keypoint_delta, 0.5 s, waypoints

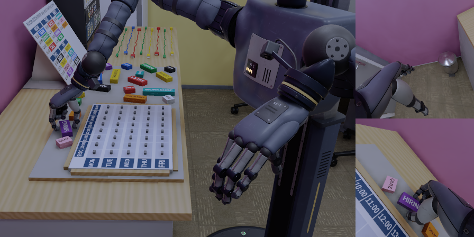R -336 607 1097, 0 100 0, -94 0 -35, 24, tips 15 20 125, 15 74 125, 6 44 74, -10 40 66, -21 39 60. L 122 361 504, 0 100 0, 88 0 48, 96, tips 15 12 123, 21 -106 124, 4 -106 125, -13 -107 122, -28 -104 102. Base. Camera 638, 1 46 89, 100 -3 0

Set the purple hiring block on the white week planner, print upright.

R500499500478500492523500509t501518496i501482496m500500497r500500497l500500498 L500500500 B500500500
